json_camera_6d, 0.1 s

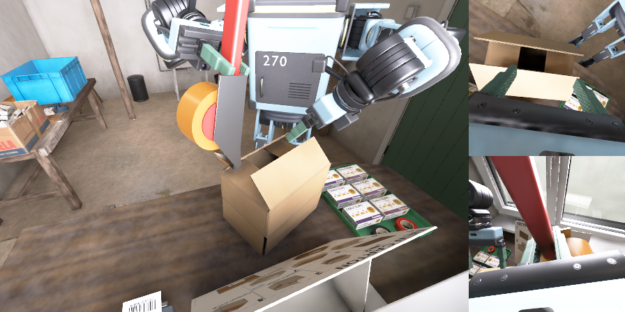R 1 -138 351, 57 70 -43, -75 23 -63, 22. L 175 -65 528, -33 37 86, 81 -36 47, 100. Base. Camera 586, -2 -80 -59
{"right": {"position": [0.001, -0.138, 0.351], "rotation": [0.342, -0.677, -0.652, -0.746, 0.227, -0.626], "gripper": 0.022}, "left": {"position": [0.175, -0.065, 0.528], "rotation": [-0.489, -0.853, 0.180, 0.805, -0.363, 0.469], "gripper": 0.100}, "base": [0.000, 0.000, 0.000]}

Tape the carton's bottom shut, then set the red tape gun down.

{"right": {"position": [-0.005, -0.115, 0.364], "rotation": [0.371, -0.684, -0.628, -0.745, 0.185, -0.641], "gripper": 0.000}, "left": {"position": [0.172, -0.066, 0.535], "rotation": [-0.625, -0.769, 0.136, 0.678, -0.448, 0.583], "gripper": 0.100}, "base": [0.000, 0.000, 0.000]}
